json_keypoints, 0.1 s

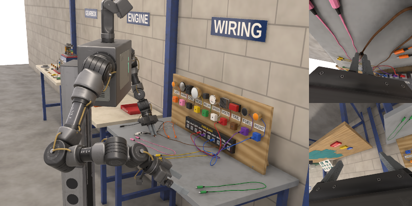R 447 -474 233, 80 22 -57, -27 96 0, 110. L 225 480 55, 42 -49 -77, 76 64 0, 11. Base. Camera 479 -1631 865, -12 96 -27, 99 13 3
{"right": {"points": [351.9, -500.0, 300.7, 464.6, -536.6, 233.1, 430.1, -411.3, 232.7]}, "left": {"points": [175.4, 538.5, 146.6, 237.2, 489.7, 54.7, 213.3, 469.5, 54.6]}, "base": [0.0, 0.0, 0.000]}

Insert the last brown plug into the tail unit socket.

{"right": {"points": [352.2, -500.5, 300.4, 465.0, -537.0, 232.7, 430.4, -411.7, 232.4]}, "left": {"points": [212.0, 518.9, 173.0, 275.4, 471.0, 82.4, 261.2, 456.5, 82.4]}, "base": [-0.1, 0.0, 0.000]}
